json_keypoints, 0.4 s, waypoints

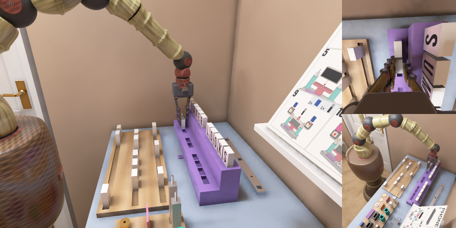R 727 152 896, 0 0 -100, 98 -18 0, 17. Base. Camera 395 -714 1303, 28 88 -38, 95 -31 -2
{"arm": {"points": [727.3, 152.1, 1016.2, 708.9, 155.6, 896.3, 745.3, 148.9, 896.2]}, "base": [0.0, 0.0, 0.000]}

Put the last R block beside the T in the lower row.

{"arm": {"points": [726.3, 151.6, 1014.6, 700.6, 156.6, 894.6, 751.8, 147.2, 894.6]}}
